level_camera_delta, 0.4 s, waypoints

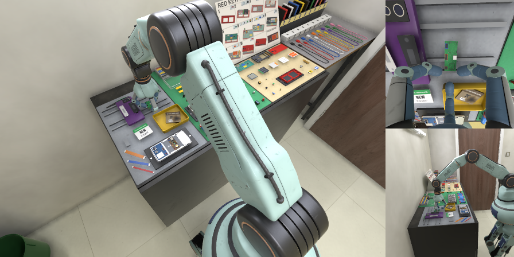R -182 619 547, 1 100 -1, 100 -1 6, 32, tips 0 -24 133, 20 12 133, -21 12 133. Camera 643, 0 82 57, 100 0 0

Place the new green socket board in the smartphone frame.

R499500502500505500500t500500500i500500500m500500500
